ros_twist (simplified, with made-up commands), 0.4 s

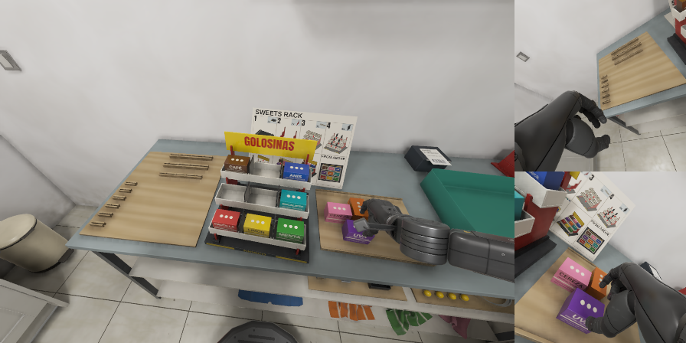R 430 -292 101, 21 -2 -98, 97 -11 21, 37, tips 15 11 124, 15 83 125, 6 43 74, -10 40 66, -21 39 60. L 166 479 292, 0 0 -100, -96 -29 0, 18, tips 13 -29 124, 21 -62 125, 4 -62 125, -10 -40 66, -22 -39 60. Base. Camera 84 7 610, 73 7 -68, 9 -100 0

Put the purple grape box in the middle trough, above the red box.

right_twist: {linear: {x: 0.002, y: -0.001, z: -0.003}, angular: {x: 0.00, y: 0.00, z: 0.01}}
right_gripper: {position: 0.039}
right_thumb: {thumb_x: 0.000, thumb_y: 0.000, thumb_z: 0.000}
right_index: {index_x: 0.000, index_y: 0.000, index_z: 0.000}
right_middle: {middle_x: 0.000, middle_y: 0.000, middle_z: 0.000}
right_ring: {ring_x: 0.000, ring_y: 0.000, ring_z: 0.000}
right_little: {little_x: 0.000, little_y: 0.000, little_z: 0.000}
left_twist: {linear: {x: 0.002, y: 0.000, z: 0.000}, angular: {x: 0.00, y: 0.00, z: 0.00}}
left_gripper: {position: 0.018}
left_thumb: {thumb_x: 0.000, thumb_y: 0.000, thumb_z: 0.000}
left_index: {index_x: 0.000, index_y: 0.000, index_z: 0.000}
left_middle: {middle_x: 0.000, middle_y: 0.000, middle_z: 0.000}
left_ring: {ring_x: 0.000, ring_y: 0.000, ring_z: 0.000}
left_little: {little_x: 0.000, little_y: 0.000, little_z: 0.000}
cmd_vel: {linear: {x: 0.000, y: 0.000}, angular: {z: 0.000}}
